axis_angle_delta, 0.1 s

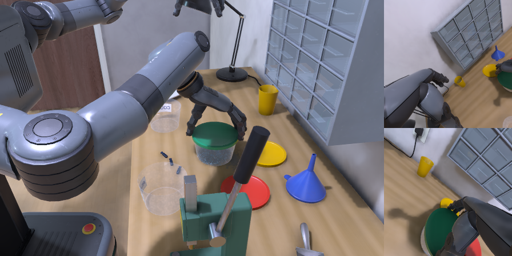R 585 38 73, 1 -2 -100, 100 8 1, 96, tips 16 -18 120, 29 108 122, 6 112 123, -18 106 121. L 543 273 314, 0 0 -100, -100 0 0, 96, tips 17 13 122, 29 -106 123, 6 -107 125, -18 -107 121. Camera 539 -606 491, -2 84 -54, 100 1 -1

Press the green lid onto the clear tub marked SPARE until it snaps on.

right position: 0.1 -0.1 -0.6; rotation: -0.62 0.75 -0.23 0.2; gripper: 9.5; thumb: -0.1 2.8 0.5; index: -0.1 -1.9 0.5; middle: 0.0 -1.2 0.2; ring: 0.0 -0.6 0.1
left position: 0.1 0.0 0.0
